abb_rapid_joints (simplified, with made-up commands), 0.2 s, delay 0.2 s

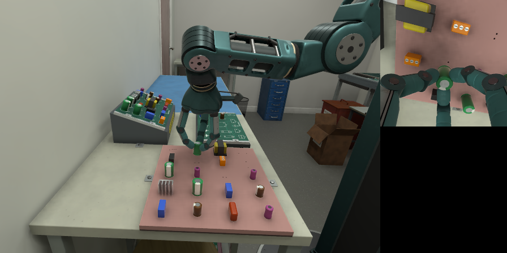R joints 19 27 68 -39 -107 -74, 471 -202 841, 4 -2 -100, 66 75 1, 16, tips 0 -15 152, 15 9 152, -15 8 152. Torso joints 735. Base. Camera 696 234 1100, -38 -83 -40, -91 41 3
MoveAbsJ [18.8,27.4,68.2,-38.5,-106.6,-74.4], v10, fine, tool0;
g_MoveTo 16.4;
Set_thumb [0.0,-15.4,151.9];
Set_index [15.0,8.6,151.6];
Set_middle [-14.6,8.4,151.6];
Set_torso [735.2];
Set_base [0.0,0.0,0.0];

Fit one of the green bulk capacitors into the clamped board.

MoveAbsJ [23.1,18.4,85.2,-32.0,-111.0,-50.1], v400, fine, tool0;
g_MoveTo 1.8;
Set_thumb [0.0,-3.6,146.3];
Set_index [-0.4,0.0,143.3];
Set_middle [0.8,-0.2,143.3];
